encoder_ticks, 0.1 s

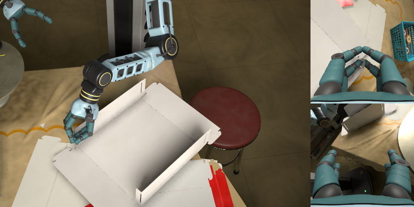R joints 18 34 -22 117 88 -78 68, 408 -42 900, -1 85 -52, 89 -23 -39, 112, tips 19 -66 131, 19 66 131, -19 66 131, -19 -66 131. L joints 29 34 -14 90 -150 74 -35, 632 348 840, 61 2 -79, 56 -72 40, 0, tips 19 7 131, 19 -7 130, -19 -8 131, -19 7 131. Torso joints 628. Camera 1029 861 1849, -52 -31 -80, -57 82 6
2251,2432,1803,3377,3048,1163,2826,112,19,-66,131,19,66,131,-19,66,131,-19,-66,131,2382,2437,1893,3068,346,2895,1655,0,19,7,131,19,-7,130,-19,-8,131,-19,7,131,628

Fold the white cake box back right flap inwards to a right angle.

2252,2432,1803,3378,3049,1163,2827,112,19,-66,131,19,66,131,-19,66,131,-19,-66,131,2454,2408,1907,2979,383,2990,1686,0,19,5,130,19,-4,129,-19,-4,130,-19,4,129,627
